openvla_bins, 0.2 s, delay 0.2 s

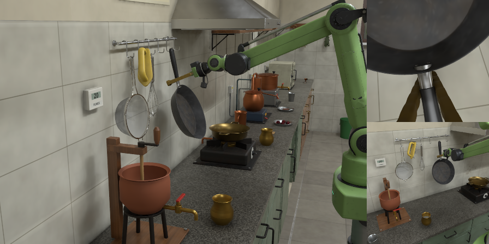R -63 -193 1956, -86 31 41, -35 24 -91, 0. Camera 787, 0 -97 -24

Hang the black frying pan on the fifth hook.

124 128 129 131 127 134 0
